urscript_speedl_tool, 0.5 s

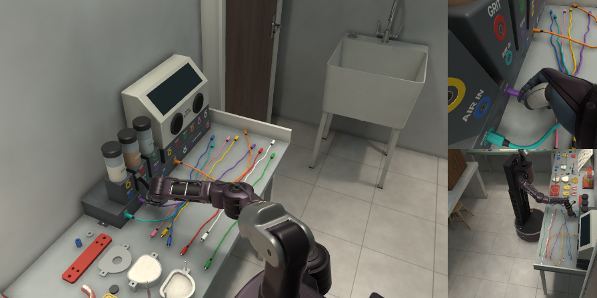R -274 970 920, -65 76 2, 43 34 83, 0, tips 11 41 102, 12 56 107, 6 37 54, -9 36 48, -19 35 43. Base. Camera 1012, 0 62 79, 100 0 0

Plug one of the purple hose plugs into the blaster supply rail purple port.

speedl(in_tool([-0.025, -0.010, -0.148, 0.02, -0.05, -0.14]), a=5)
rq_move(223)
set_thumb([-0.002, -0.044, 0.012])
set_index([-0.006, 0.042, 0.012])
set_middle([0.000, -0.001, 0.005])
set_ring([-0.002, -0.001, 0.011])
set_little([0.002, -0.004, 0.006])
set_base([0.001, 0.000, 0.003])
